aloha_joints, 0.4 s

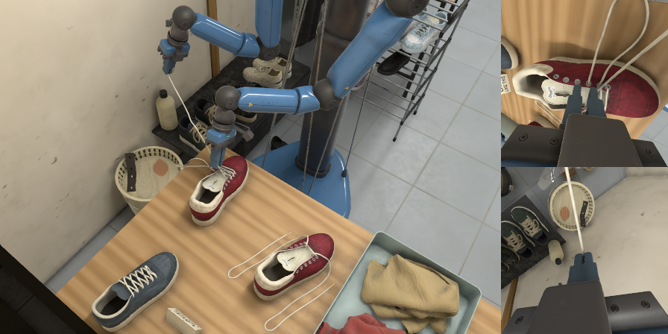R joints 45 -9 135 -2 -105 -112, 314 -463 986, 22 -28 -93, 88 -36 32, 3. L joints -44 21 84 -20 -89 -50, 517 -105 921, 42 6 -91, -91 4 -42, 12. Torso joints 739. Base. Camera 1162 424 2039, -50 -31 -81, -55 84 2
[-0.773, 0.364, 1.468, -0.344, -1.560, -0.869, 0.13, 0.784, -0.154, 2.349, -0.043, -1.829, -1.960, 0.03, 0.739, 0.000, 0.000, 0.000]

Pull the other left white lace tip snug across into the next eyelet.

[-0.719, 0.384, 1.401, -0.349, -1.514, -0.899, 0.12, 0.786, -0.154, 2.349, -0.042, -1.829, -1.962, 0.00, 0.739, 0.000, 0.000, 0.000]
